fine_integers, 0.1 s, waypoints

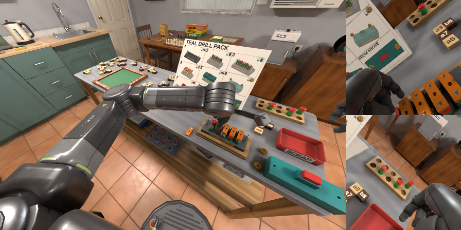R 461 -336 151, 0 0 -100, 98 -17 0, 14, tips 15 26 124, 15 66 125, 6 44 75, -10 40 66, -21 39 60. L 466 -54 40, -1 0 -100, -95 30 0, 39, tips 15 -9 125, 15 -84 126, 6 -43 74, -10 -41 66, -22 -40 59. Base. Head 18 40. Camera 134 24 416, 64 24 -73, 31 -95 -4
46135,-33592,15136,24057,20168,14,1393,1511,2623,12411,1524,6649,12532,623,4383,7472,-950,4039,6622,-2142,3944,5973,46581,-5413,3969,18562,-25278,-23,3895,1533,-949,12462,1470,-8366,12559,609,-4324,7404,-995,-4061,6568,-2175,-3951,5917,0,0,0,3145,6997

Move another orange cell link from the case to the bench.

46140,-33633,15130,24185,19972,-12,1397,1513,2686,12403,1491,6647,12525,612,4396,7480,-1015,4010,6522,-2077,3931,5966,46604,-5395,4022,18785,-25226,-19,3200,1433,-1349,12462,1472,-7794,12560,610,-4362,7336,-997,-4062,6489,-2154,-3946,5883,4,-67,9,3070,6992
